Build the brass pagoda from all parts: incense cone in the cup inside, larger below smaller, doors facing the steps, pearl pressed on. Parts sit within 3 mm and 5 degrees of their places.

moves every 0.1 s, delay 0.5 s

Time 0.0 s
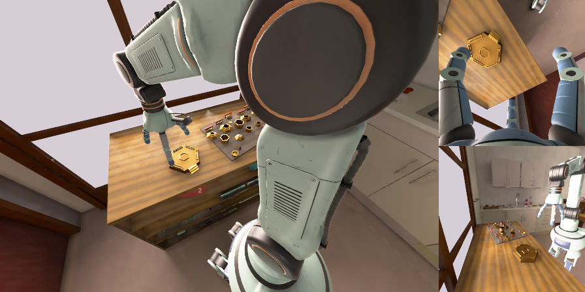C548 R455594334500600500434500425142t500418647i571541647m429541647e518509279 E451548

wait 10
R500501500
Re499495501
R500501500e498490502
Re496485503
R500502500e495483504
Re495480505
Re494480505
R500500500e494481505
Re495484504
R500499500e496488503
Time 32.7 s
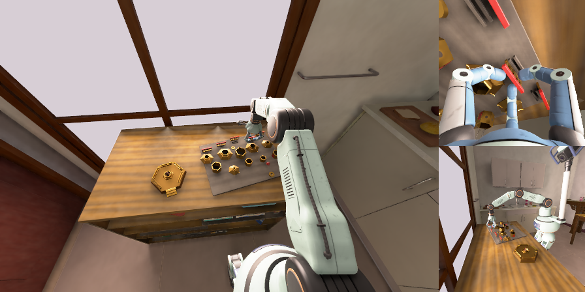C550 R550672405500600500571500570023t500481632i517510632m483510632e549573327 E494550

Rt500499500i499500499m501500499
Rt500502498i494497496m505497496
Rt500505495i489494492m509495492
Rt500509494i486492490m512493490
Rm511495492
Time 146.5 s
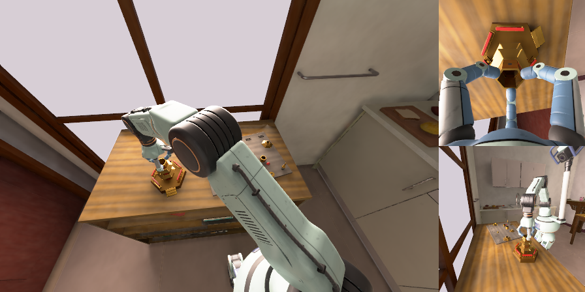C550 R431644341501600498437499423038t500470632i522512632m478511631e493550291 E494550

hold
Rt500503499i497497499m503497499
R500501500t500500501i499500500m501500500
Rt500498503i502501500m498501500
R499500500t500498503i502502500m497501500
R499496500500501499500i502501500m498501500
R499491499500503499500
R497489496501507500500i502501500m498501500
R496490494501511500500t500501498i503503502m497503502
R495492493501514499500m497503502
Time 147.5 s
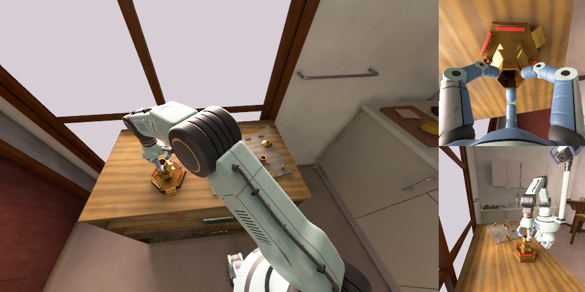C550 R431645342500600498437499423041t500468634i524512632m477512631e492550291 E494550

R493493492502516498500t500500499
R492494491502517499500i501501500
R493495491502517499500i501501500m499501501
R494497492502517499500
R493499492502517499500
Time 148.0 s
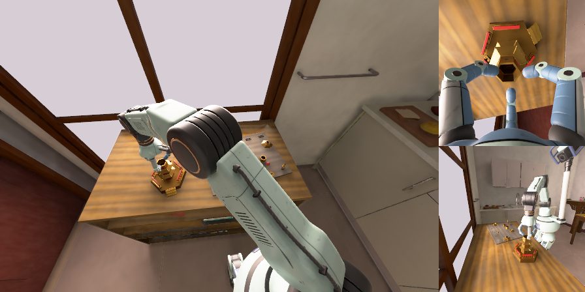C550 R430641340501600499429500429045t500468635i526514632m474513632e492548289 E494550

R493500492502517499500
R493501491503517500500
R493503491503516500500
R494504492502516500500
R494507492502517500500
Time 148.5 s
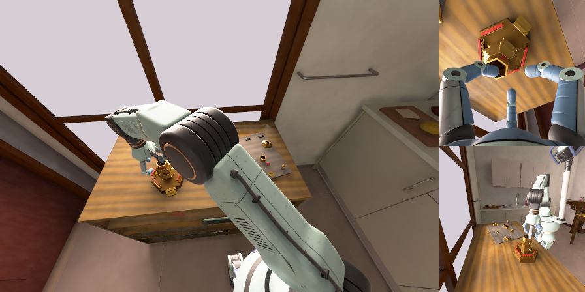C550 R426637335503600502409504458049t500468634i528516634m472516634e490547285 E494550

R493510491503517500500
R493514491503517500500
R494517493502515500500
R495521494502512500500
R496521496502508500500
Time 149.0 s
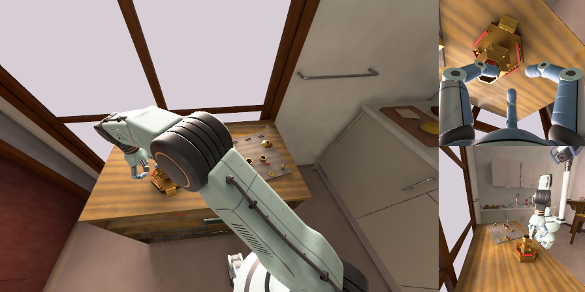C550 R423639331505600505401506488049t500468634i528517634m472516634e487548283 E494550

R499523497501504500500
R500522499
R501522500
R500520501
R500516500
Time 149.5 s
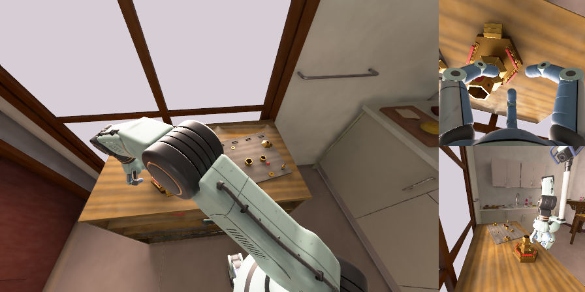C550 R419648327507599508401506516049t500468634i528517634m472516634e483552281 E494550

R500513500
R500509500
R500505500
R500503500
R500502500500501500500
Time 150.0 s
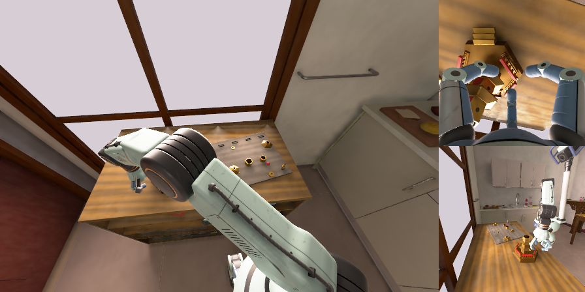C550 R419659327507599508402506518049t500468634i528517634m472516634e481557283 E494550

hold
hold
R500502501t500505499i496497499m504498499
R501504501
R501505501t500504499
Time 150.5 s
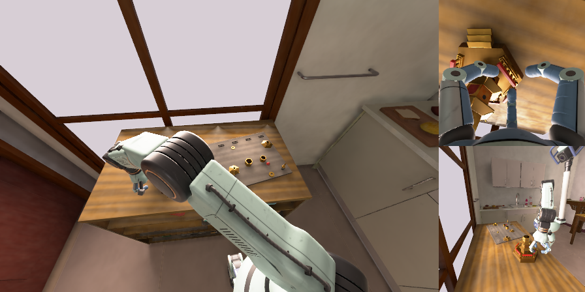C550 R419663327507599509402506518049t500468634i528517634m472516634e480559283 E494550

R501505501i497498499m503498499
R500505501t500501500i498499500
R500505500t500501500
R500504499t500501500
R500505499t500501500
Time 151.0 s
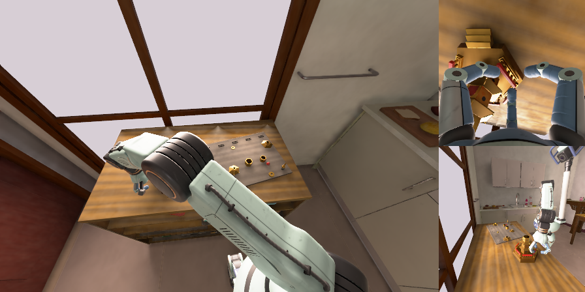C550 R419664327507599508402506519042t500472633i525514633m474515633e480560284 E494550

hold
Rt500500501m500500502
R500504499
Rt500499502m499501503
R500504499
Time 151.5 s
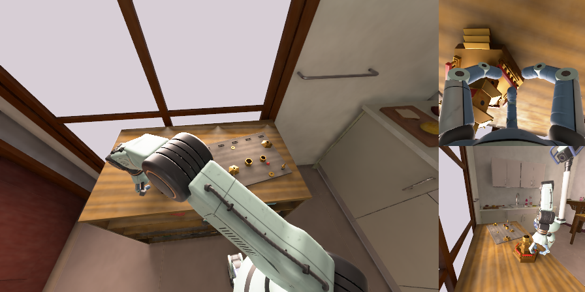C550 R419666327507599509402505519037t500474632i523513633m477513632e479561284 E494550

R500504499t500498502
Rt500498502
Rm498502503
Rt500497503m497502503
hold
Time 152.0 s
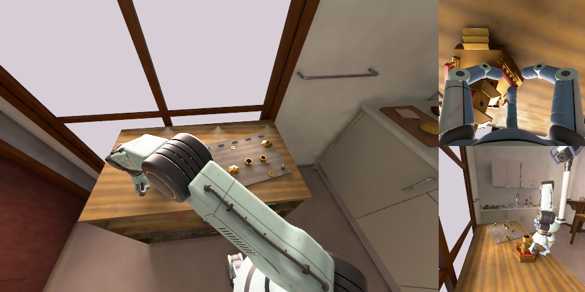C550 R419666327507599509402505519036t500475632i523513633m478513631e479561284 E494550

R500504500499500500500
Rt500496503
hold
Rm496503504
hold
R501504501
hold
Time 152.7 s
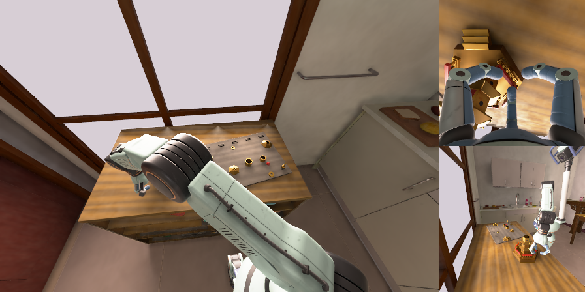C550 R419666327507599508402505519036t500475632i523513633m478512632e479561284 E494550

R502505501t500496502m495504503
hold
R501505500m495504503
hold
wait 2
R500504500
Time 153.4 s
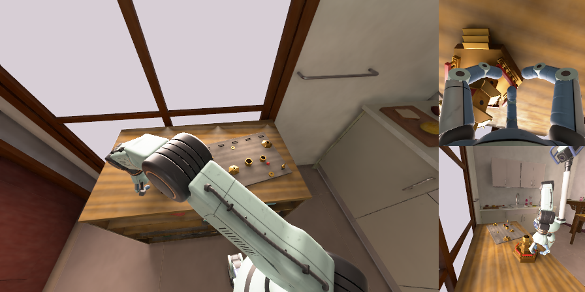C550 R419666327507599508402505519037t500473633i523513633m478513633e479560284 E494550

R500503500m495504503
R500501500
R500499500t500498502
R500496499
R500494499t500501500
R500494499t500502498m502498499
R499496499t500503498m503497498
Rm504497498
R500500500
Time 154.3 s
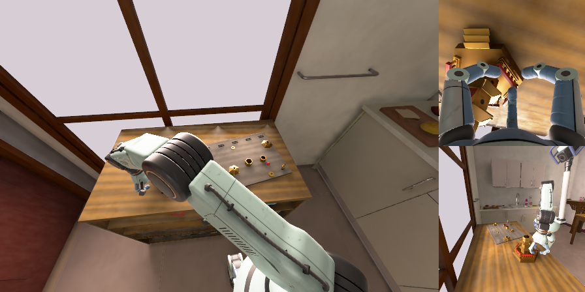C550 R419665327507599508402505519042t500471635i523513633m474516635e480560284 E494550

hold
hold
R500496500
R499491499m500500499
R499485498
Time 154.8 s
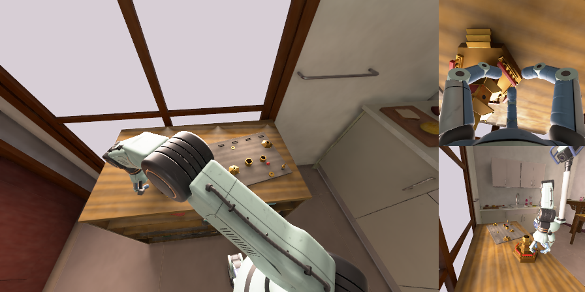C550 R419663327507599508402505519038t500473633i523513633m477514633e480559283 E494550

R499481498
R499478499
R499477500
R499477500
R500480500
R502483501
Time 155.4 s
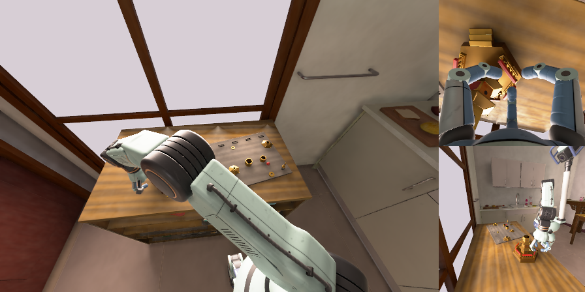C550 R419658326507599508402505519037t500474633i523513633m477513632e481556282 E494550

R505485503
R511486508500501500500
R518485514499502501500
R525487518499502501500
R529489520499502501500
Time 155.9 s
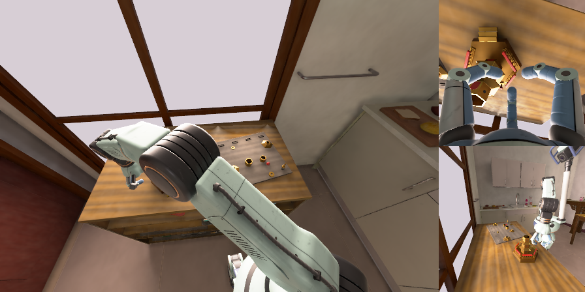C550 R419646326507599508402505518037t500474633i523513633m477514632e484551281 E494550

R529493520499503501500
R530495521499503501500
R529498522499503501500
R530501521499503501500
R529504521499503501500
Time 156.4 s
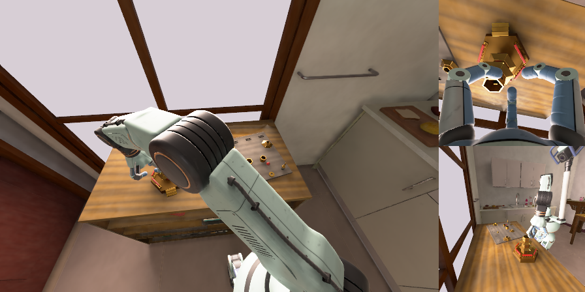C550 R428639332506600507402504521037t500474633i523513633m477514632e492544283 E494550

R529508521499503500500
R530512521499503500500
R530516521499502501500
R530519521499503501500
R530522521499503501500
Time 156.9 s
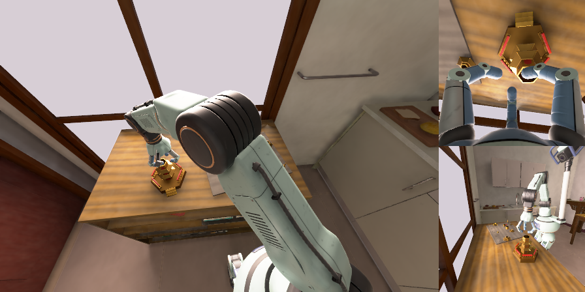C550 R444638344503600505404502526037t500474633i523513633m477514632e501539289 E494550

R529524521499503501500
R529524521
R529523521500503501500
R530524521499503501500
R526522519499502501500
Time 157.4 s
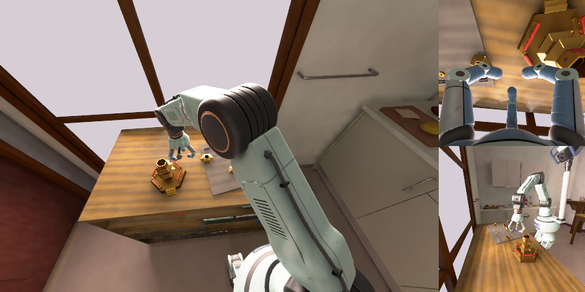C550 R458644354502600503405501531037t500474633i523513633m477514632e506541294 E494550

R522520515500502500500
R515516510
R507513505500501500500
R502509502
R501506500
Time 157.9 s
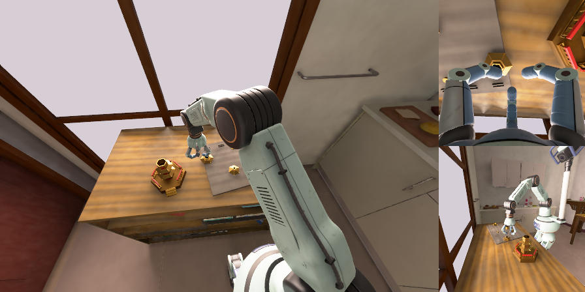C550 R476659366500600500407500536037t500474633i523513633m477514632e513548306 E494550

R500503500
hold
hold
hold
R501505499
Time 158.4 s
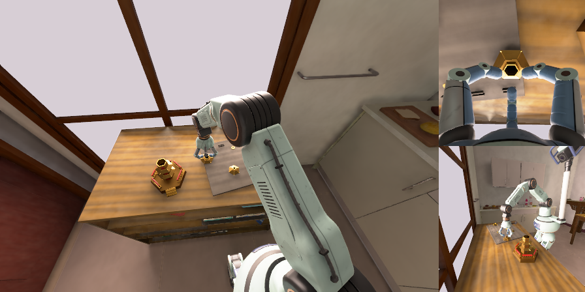C550 R481666370500600500407500538037t500474633i523513633m477514632e514552309 E494550

R501511498
R501513498
R501512499
R500510500
R500507500
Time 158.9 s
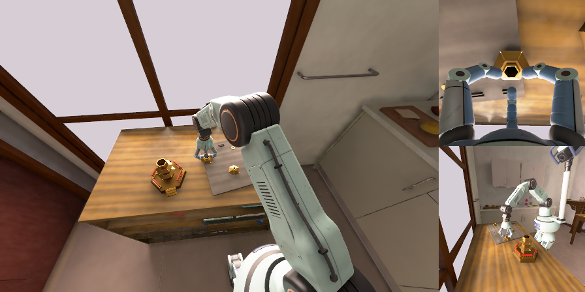C550 R481667370500600500407500538037t500474633i523513633m477514632e514552309 E494550

R500504500
hold
hold
hold
Rt500504500i496498500m504498500
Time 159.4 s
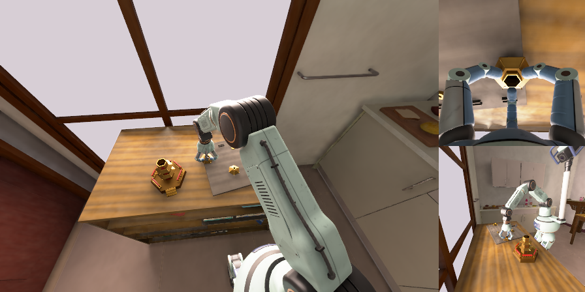C550 R482673370500600500407500538037t500474632i523513633m477514632e513555311 E494550

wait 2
Rt500504500i496497500m504497500
Ri496497500m504497500
Rt500499500i499499499m501499499
Rt500502498i493497496m507497496
Rt500507495i487493492m513493492
Rt500511494i484491490m516491490
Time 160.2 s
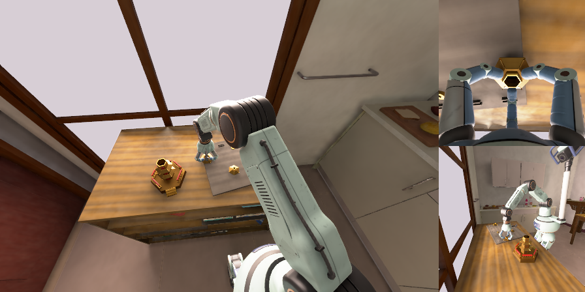C550 R482672370500600500407500538035t500476632i522513633m478513633e513555311 E494550

Rt500509496i487493493m512493493
R500498500i487493493m513493493
R500492499
R500484500i487492492
R499478500t500509495
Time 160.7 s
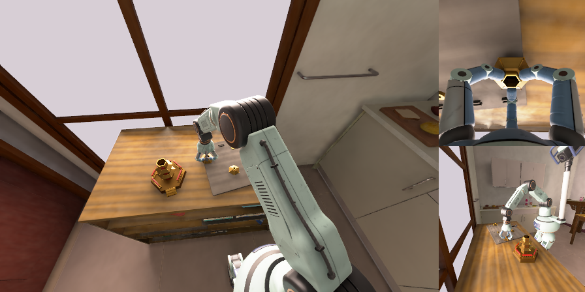C550 R482673370500600500407500538026t500479630i518510630m482510630e513555311 E494550

R496474498500499500500
R490472494500498500500
R482470489500498500500
R473470484500497500500
R466469481500496500500
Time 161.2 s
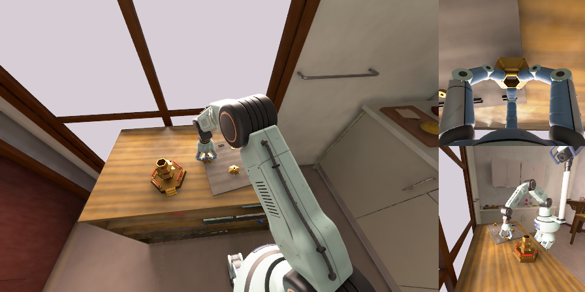C550 R482670369500600500407500538024t500479631i517510631m483510631e514553309 E494550

R464470480500496500500
R464470479500496500500
R464473479499496500500
R463475479499495500500
R463479479500495500500
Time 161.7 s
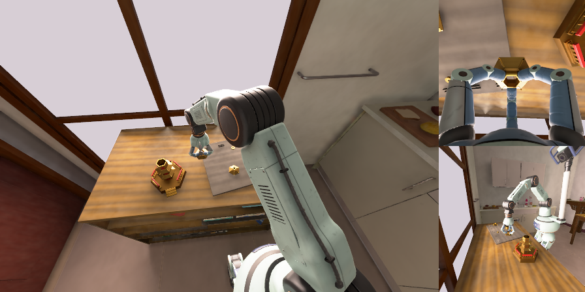C550 R472653364500600501406500534024t500479631i517510631m483510631e511544301 E494550

R464484479500496500500
R464490479500496501500
R466495481500496501500
R470498483499496500500
R478501487499497500500
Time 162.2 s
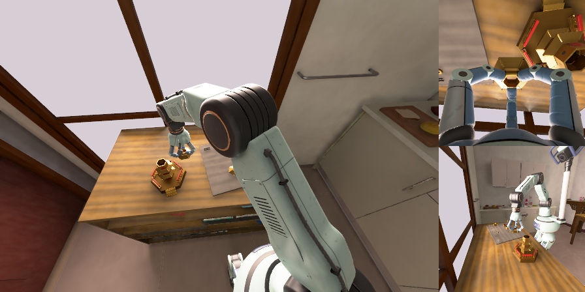C550 R452639353500600500403500526024t500479631i517510631m483510631e504541293 E494550

R488502493
R494503497
R498503499
R500502500
R501501500
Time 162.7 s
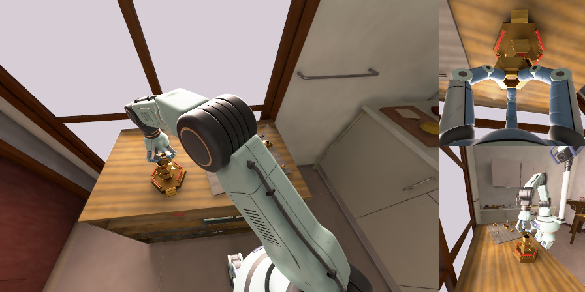C550 R435635343500600500402500519024t500479631i517510631m483510631e496544289 E494550

R501501500
hold
hold
hold
R500501500
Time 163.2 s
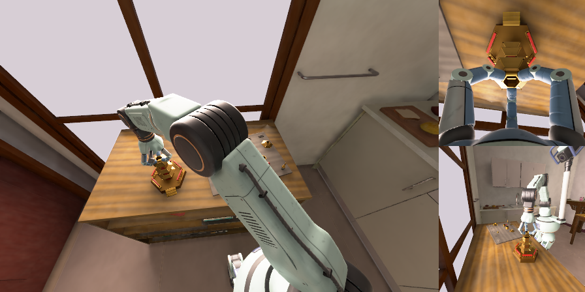C550 R432636341500600500402500518024t500479631i517510631m483510631e495545289 E494550

R499504501500499500500
R499505501
R499505501
R500505500
R500504500
R500503500
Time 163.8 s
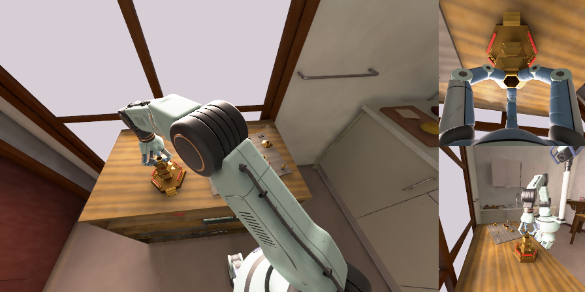C550 R432637342500600500402500518024t500479631i517510631m483510631e495546289 E494550

R500502500
hold
hold
Rt500505498i493496496m507496496
R500500500t500500501i499500500m501500500
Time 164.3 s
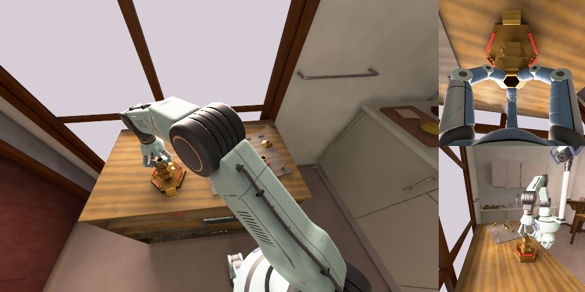C550 R432640342500600500402500517024t500479631i517510631m483510631e494547290 E494550

Rt500498500i502501500m498501500
R500499500t500496500i504502500m496502500
R500496500t500491501i508504500m493504500
R501492500t500491501i508505501m492505501
R503489501t500494501i506504501m495503501
R508489502500499499500t500498500
R520491504500496499500
R533494506500494500500
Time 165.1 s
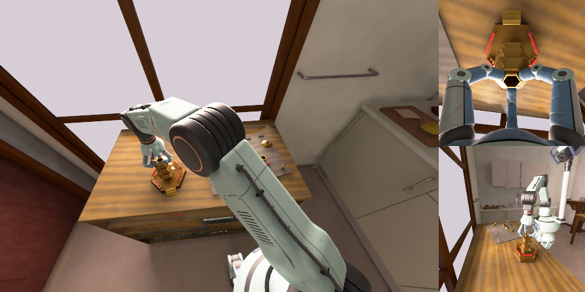C550 R432640342500600500402500517033t500475632i521512631m479512631e494547290 E494550

R544498508500493500500
R549503510500492500500
R550507510500492500500
R551510510500492500500
R552513510500492500500
